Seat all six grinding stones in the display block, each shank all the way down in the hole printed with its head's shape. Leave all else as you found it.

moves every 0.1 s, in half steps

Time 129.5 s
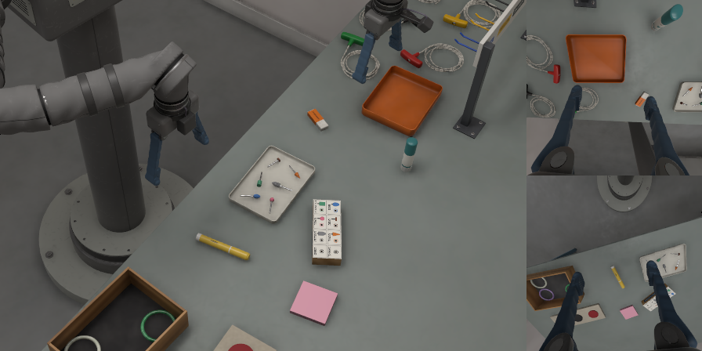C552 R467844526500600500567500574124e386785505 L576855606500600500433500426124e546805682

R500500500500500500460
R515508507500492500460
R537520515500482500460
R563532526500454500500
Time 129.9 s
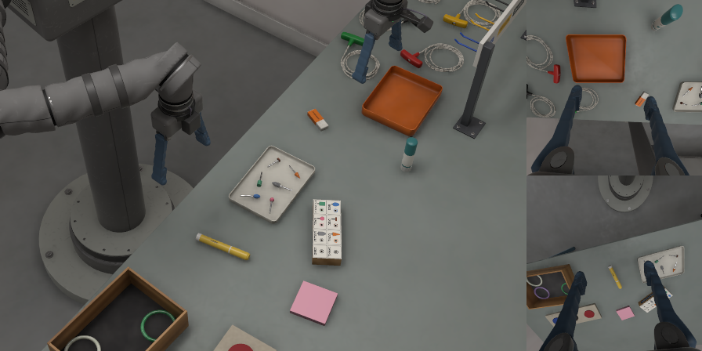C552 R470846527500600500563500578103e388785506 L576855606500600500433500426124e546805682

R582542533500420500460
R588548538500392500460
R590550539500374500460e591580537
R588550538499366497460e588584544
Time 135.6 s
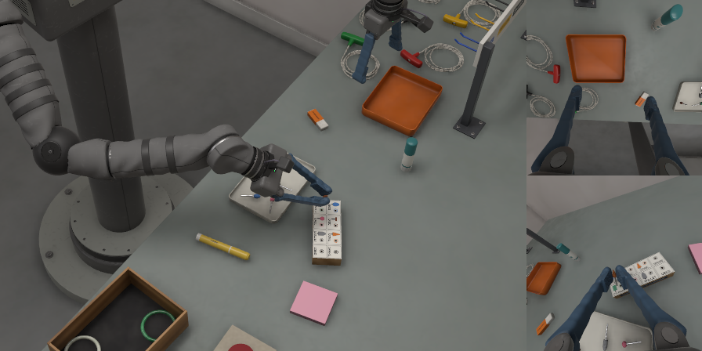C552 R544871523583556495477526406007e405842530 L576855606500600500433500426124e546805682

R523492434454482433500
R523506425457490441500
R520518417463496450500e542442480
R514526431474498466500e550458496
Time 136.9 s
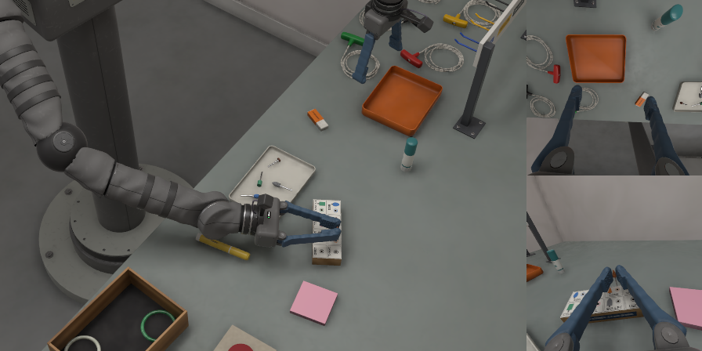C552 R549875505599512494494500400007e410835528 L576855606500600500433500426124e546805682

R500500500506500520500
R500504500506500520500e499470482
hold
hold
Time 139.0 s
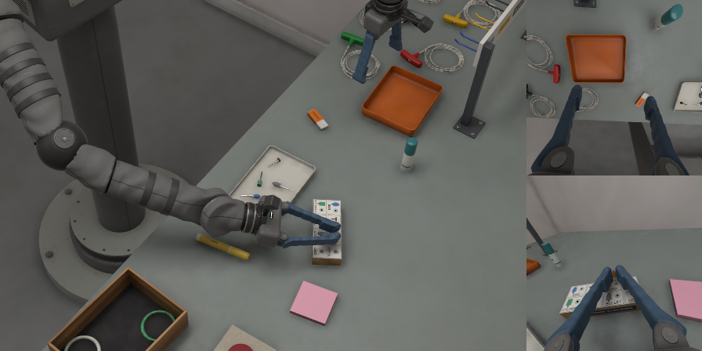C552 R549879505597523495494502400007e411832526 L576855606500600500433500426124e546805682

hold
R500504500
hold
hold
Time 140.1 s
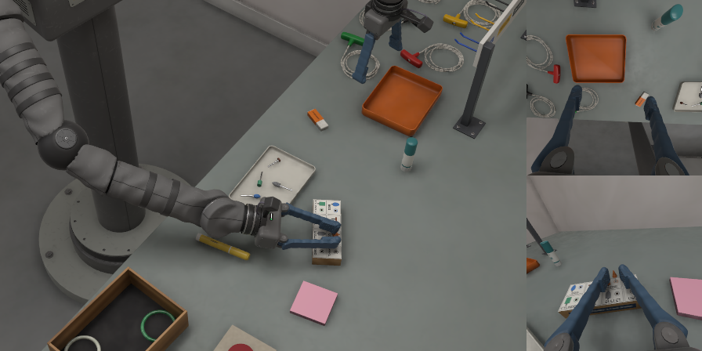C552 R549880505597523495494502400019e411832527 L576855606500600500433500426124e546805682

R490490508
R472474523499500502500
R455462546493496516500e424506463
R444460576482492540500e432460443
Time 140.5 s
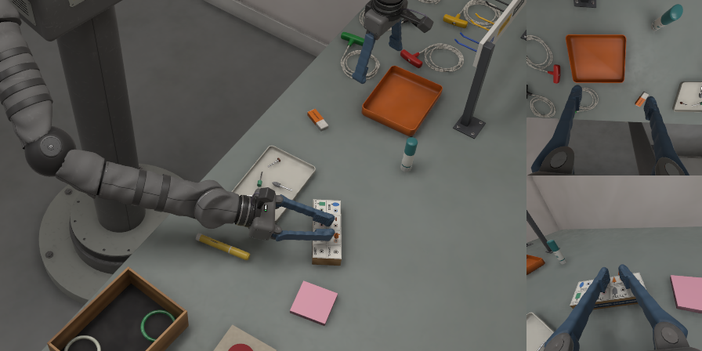C552 R545877510596527495495500400019e405835525 L576855606500600500433500426124e546805682

R441468596472488562500
R440484609467482577500
R440502609466476590500e567316460
R437514605467470597500
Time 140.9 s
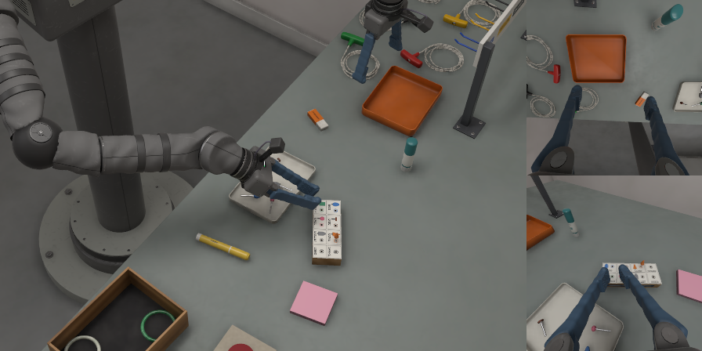C552 R537874526579561495507483402019e404817516 L576855606500600500433500426124e546805682

R438520604470466600497
R440520604474462600500
R442520608479458600500
R445522611486454599500
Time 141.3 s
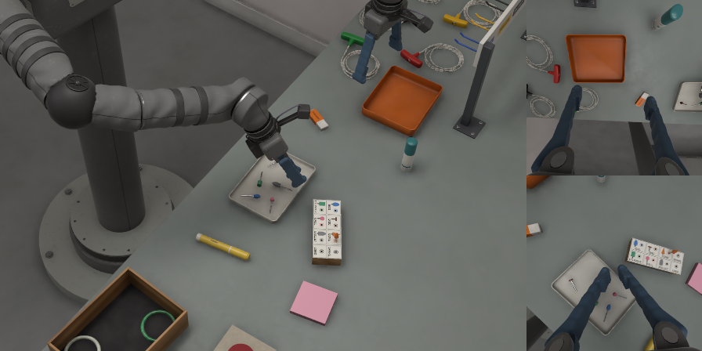C552 R528878542539592496536481409016e423795522 L576855606500600500433500426124e546805682

R450528616493456589500
R453536617498462576500
R463542602501472555500e582538601
R475544574500484533500e548546568
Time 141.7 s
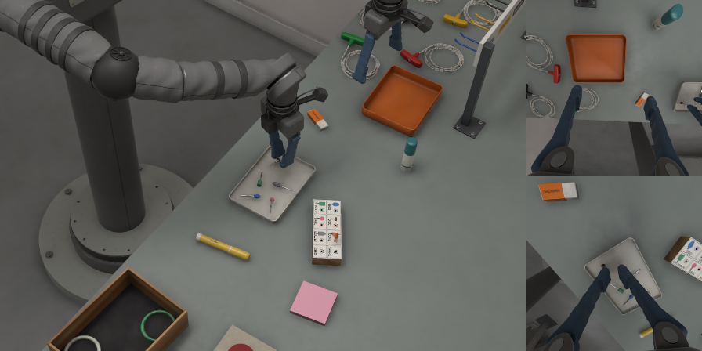C552 R521884560502600498558498419016e441795539 L576855606500600500433500426124e546805682

R485536544
hold
hold
hold
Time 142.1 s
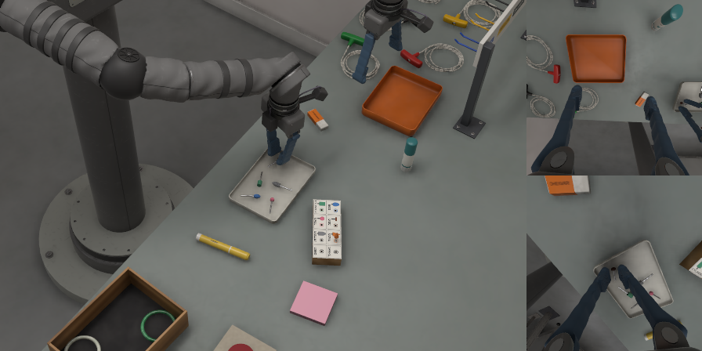C552 R520887563498600498559500420016e444800544 L576855606500600500433500426124e546805682

hold
hold
R501512503500502500497
R501522503500506500500
R501526503
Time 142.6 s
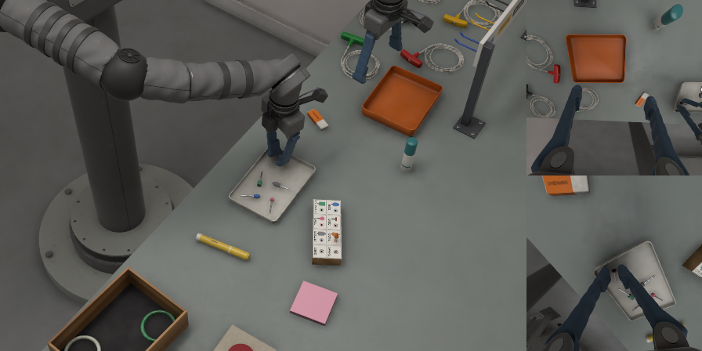C552 R520889564497600498558500419016e444801544 L576855606500600500433500426124e546805682

R502524501
hold
hold
hold
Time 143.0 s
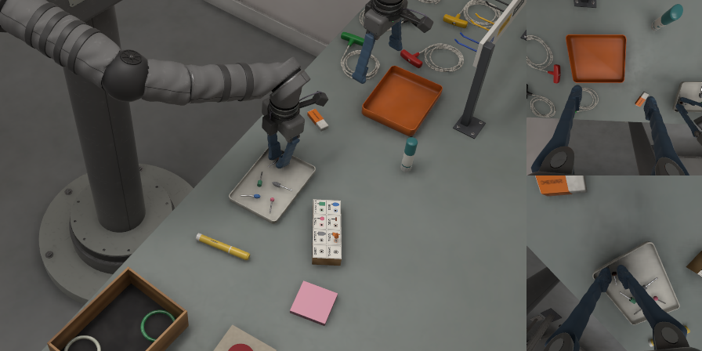C552 R520891564498600498557500418013e444803545 L576855606500600500433500426124e546805682

R498504499500500500493
hold
hold
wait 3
R506476487501502498500
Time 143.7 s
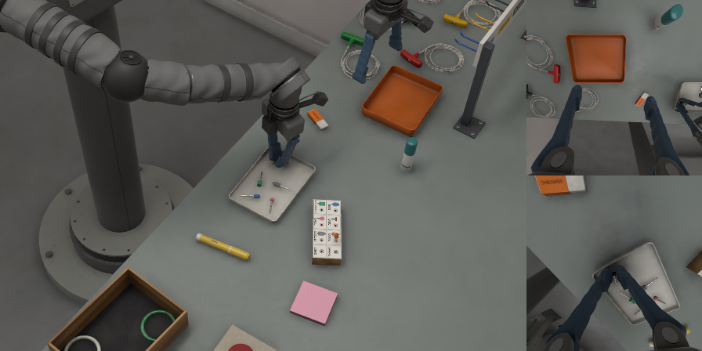C552 R520891564498600498557500418008e444803545 L576855606500600500433500426124e546805682

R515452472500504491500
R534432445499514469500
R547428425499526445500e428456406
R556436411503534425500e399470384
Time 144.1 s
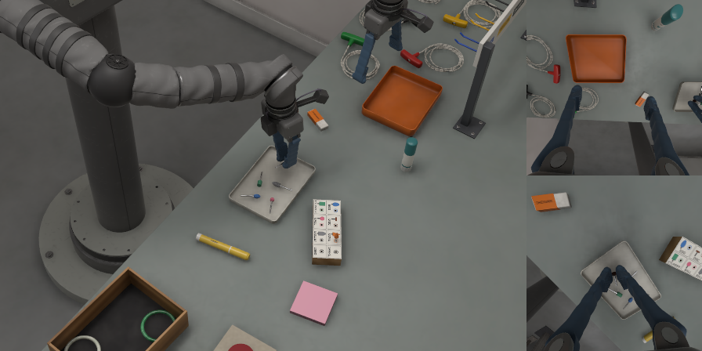C552 R525882555515599497549489413008e439798538 L576855606500600500433500426124e546805682

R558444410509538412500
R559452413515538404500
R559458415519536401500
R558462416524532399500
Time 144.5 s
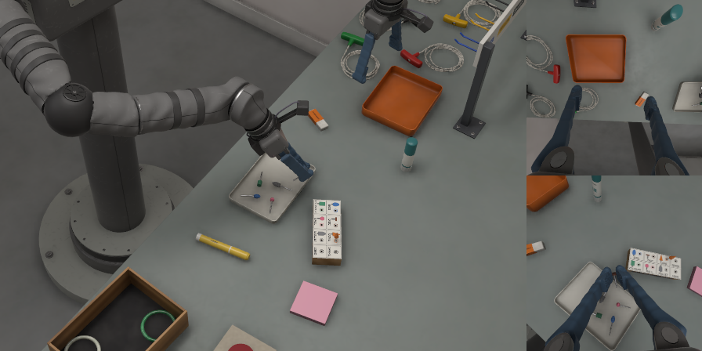C552 R534875542555583495524478405008e421800521 L576855606500600500433500426124e546805682

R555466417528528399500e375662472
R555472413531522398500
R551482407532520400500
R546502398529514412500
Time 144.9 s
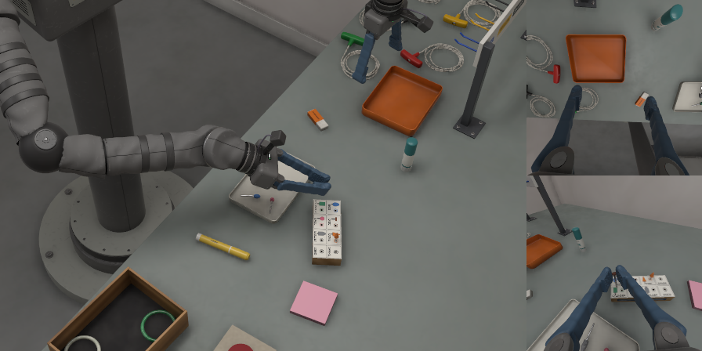C552 R545869528592539496499491400008e405825519 L576855606500600500433500426124e546805682

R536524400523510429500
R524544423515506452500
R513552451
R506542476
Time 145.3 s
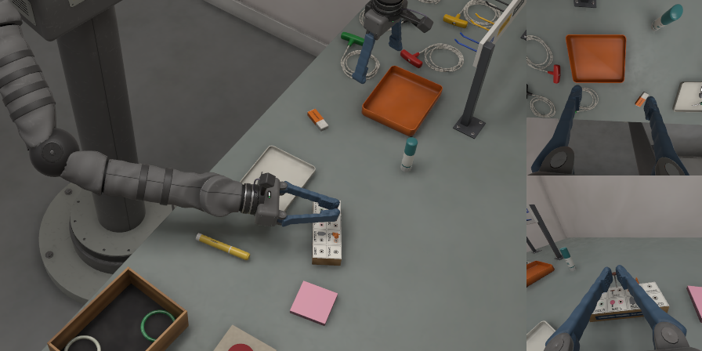C552 R549874516599515495495500400008e405843531 L576855606500600500433500426124e546805682

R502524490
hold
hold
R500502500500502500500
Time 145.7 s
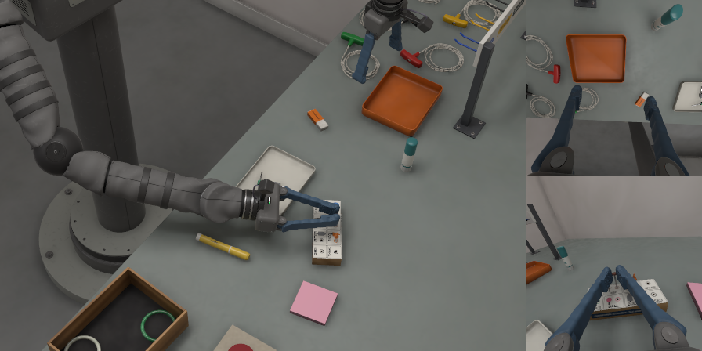C552 R550876515599514495495500400008e406846534 L576855606500600500433500426124e546805682

R500502500
hold
hold
R494482513502500505500
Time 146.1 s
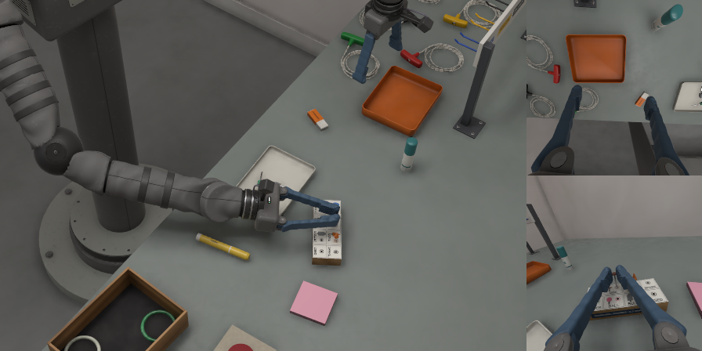C552 R550877515599514494494500400008e406846534 L576855606500600500433500426124e546805682

R487466529502500514500
R480462550503500537500
R469478567503498561500e505350401
R462500573504500579500
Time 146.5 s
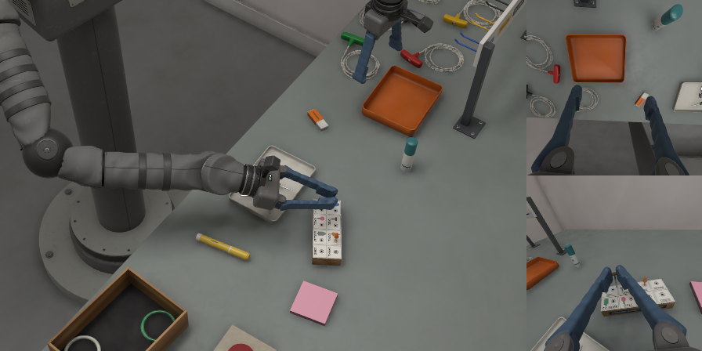C552 R548870523595532495494501400008e403836525 L576855606500600500433500426124e546805682

R453522569505500590500
R447532564505500595500
R448530557505500596500
R447528559505500596500
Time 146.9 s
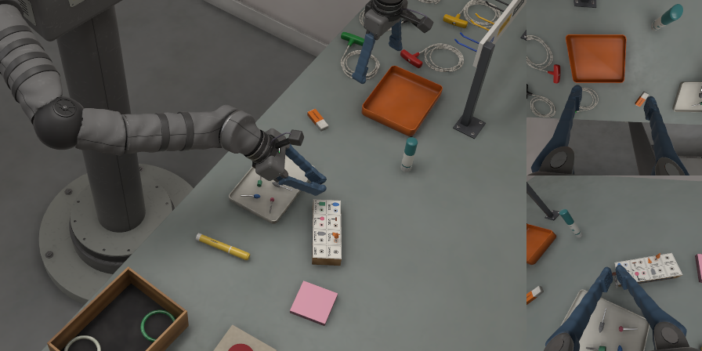C552 R541875534569572496493501400008e415806519 L576855606500600500433500426124e546805682

R449528565505500596500
R449530574506498597500
R448534580507498595500
R451540583508498585500
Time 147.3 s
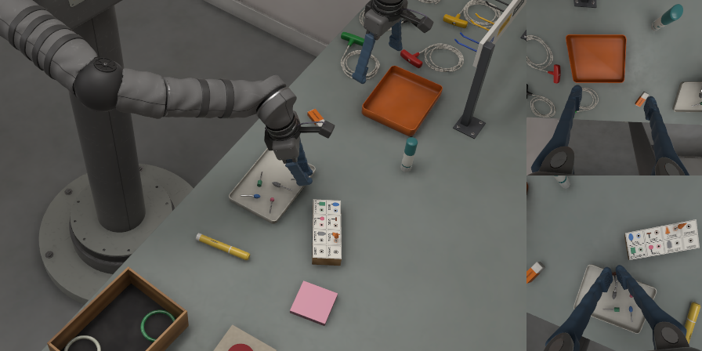C552 R533881544525597498493500400008e434794532 L576855606500600500433500426124e546805682

R456550583506498569500
R466552566504498546500
R478550545
R487538523
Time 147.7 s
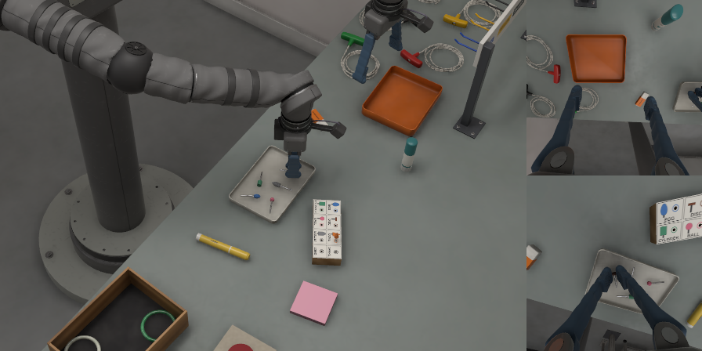C552 R527889553501600500494500400008e446800548 L576855606500600500433500426124e546805682

R495526511
R500514504
R500508500500500500506
R500504500
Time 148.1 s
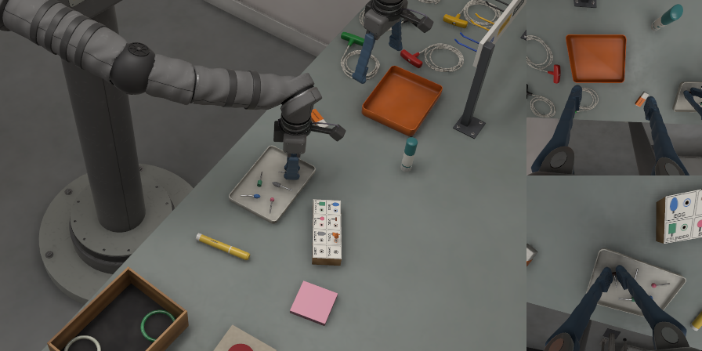C552 R527891554500600500494500400008e447802550 L576855606500600500433500426124e546805682

hold
hold
R500500500
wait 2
R504500500
R507500499500502500500
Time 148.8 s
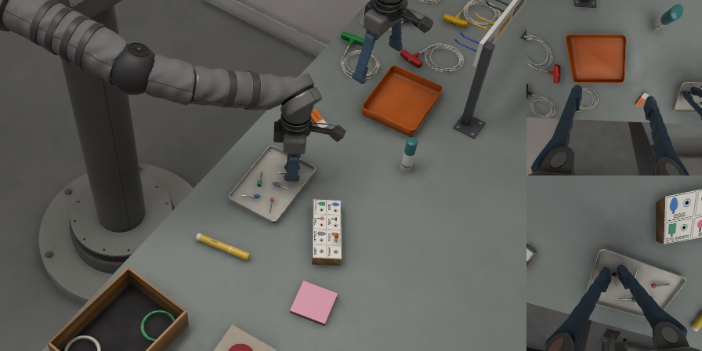C552 R527891554500600500494500400014e447803550 L576855606500600500433500426124e546805682

hold
R504502500
hold
hold
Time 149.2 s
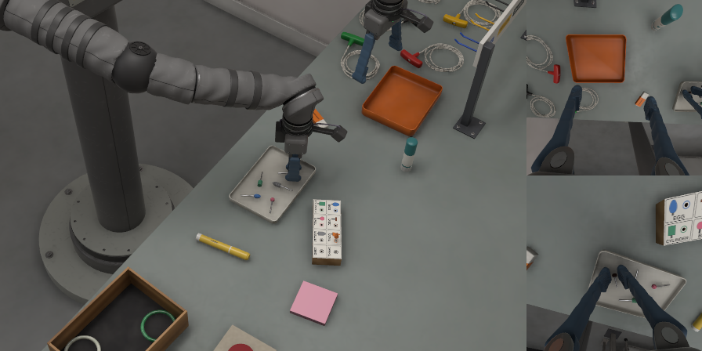C552 R528891554500600500493500400014e448803551 L576855606500600500433500426124e546805682

hold
R500502500500500500493
hold
hold
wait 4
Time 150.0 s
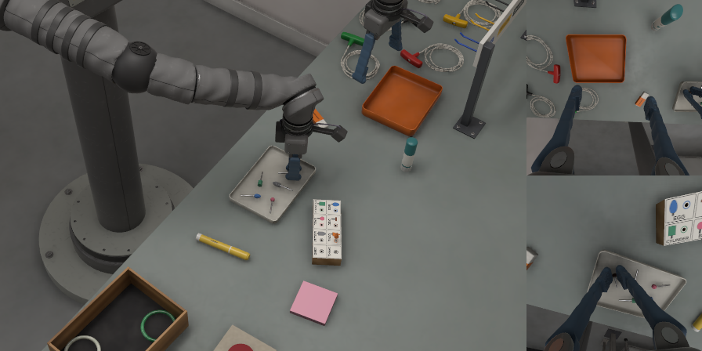C552 R528891554500600500493500400008e448803551 L576855606500600500433500426124e546805682

hold
hold
R500502500500500500497
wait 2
R505476489501500498500
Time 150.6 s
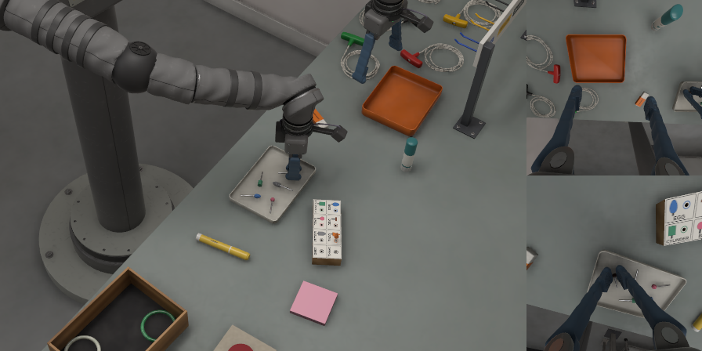C552 R528891554500600500493500400008e448803551 L576855606500600500433500426124e546805682

R512452479499500493500
R524432456497500472500e460444425
R534428441497500448500e425436385
R539434430495500428500
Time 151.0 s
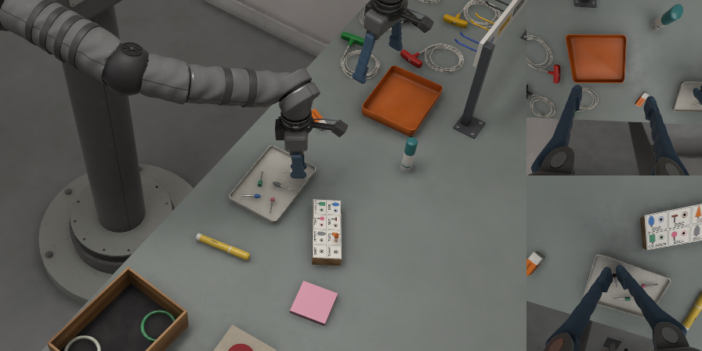C552 R531883549512599498493499400008e443797543 L576855606500600500433500426124e546805682

R541442429495498414500
R541450433496498408500
R541458439497496409500
R540462446497496409500e376594424
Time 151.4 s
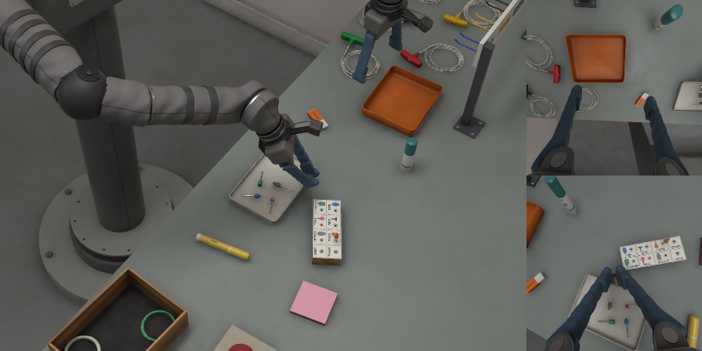C552 R538875537555584495492499400008e425794523 L576855606500600500433500426124e546805682

R538466449497494409500e375656450
R537470442496496408500e379700485
R536474431495498405500
R533486418493500409500
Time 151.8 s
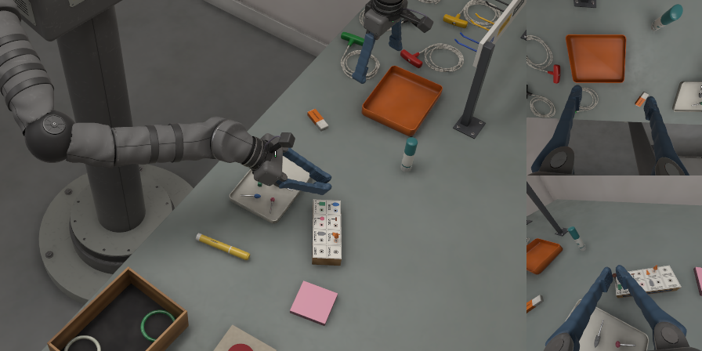C552 R545870529587548496495501400008e408819518 L576855606500600500433500426124e546805682

R529508412492502420500
R517532420494504440500
R508552444497504463500
R501552468
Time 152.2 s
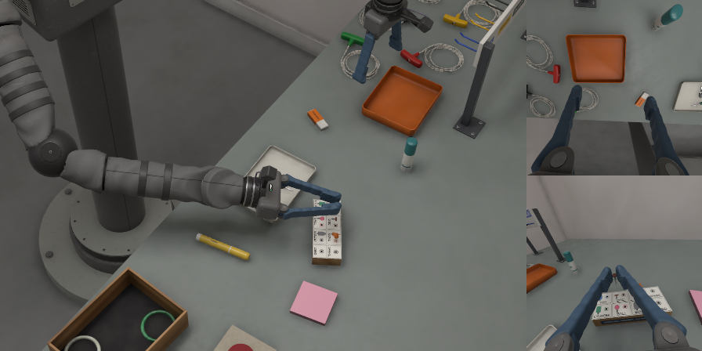C552 R550871517599515495495500400008e405844531 L576855606500600500433500426124e546805682

hold
R501518494
hold
hold
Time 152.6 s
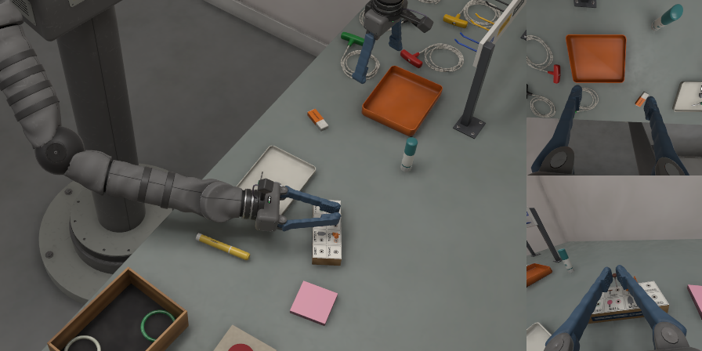C552 R550875515599511494494500400008e406848536 L576855606500600500433500426124e546805682

hold
hold
R500502500
R500508500
R500510500
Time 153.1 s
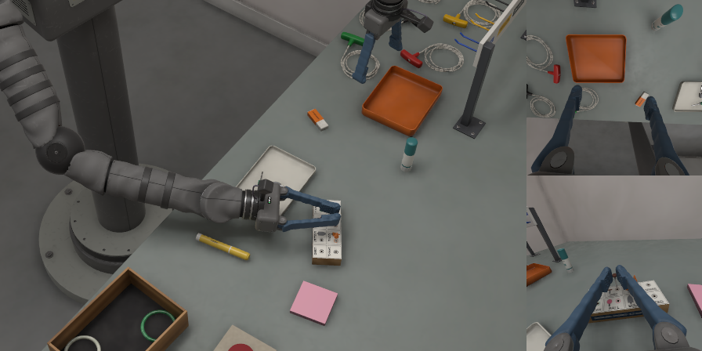C552 R550876515599511494494500400008e406848536 L576855606500600500433500426124e546805682

R500512500
R500510500
R500508500
R500508500
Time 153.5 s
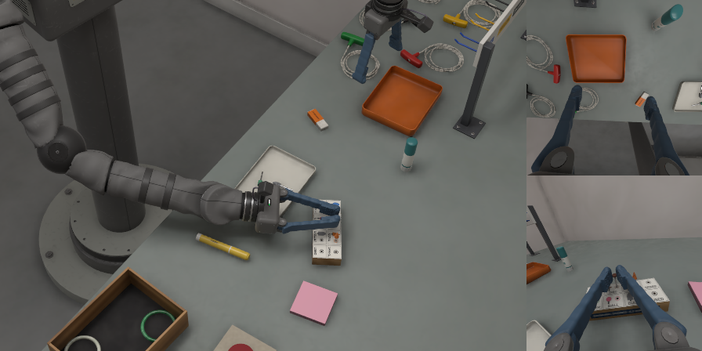C552 R550877515599511494494500400008e407849537 L576855606500600500433500426124e546805682

R500508500
R500512500
R500512500
R500514500
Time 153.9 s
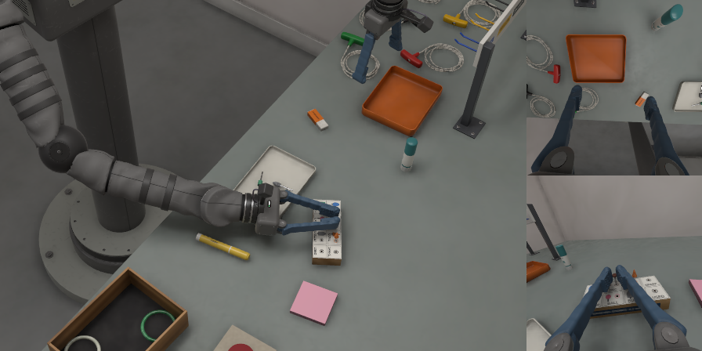C552 R550879515599511494494500400008e407849538 L576855606500600500433500426124e546805682

R500514500
R500510500
R500506500
hold
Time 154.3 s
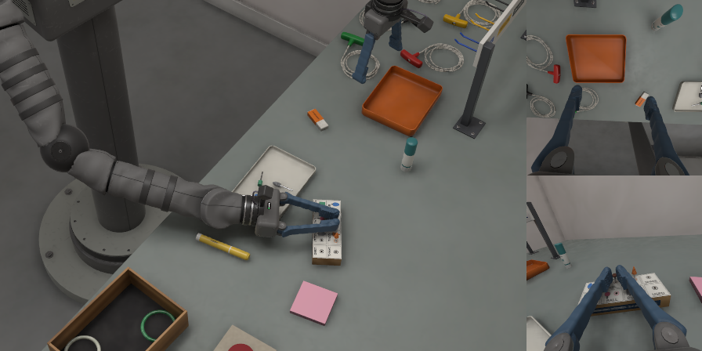C552 R550881515599511494494500400008e408850539 L576855606500600500433500426124e546805682

hold
hold
R500500500500500500511
hold
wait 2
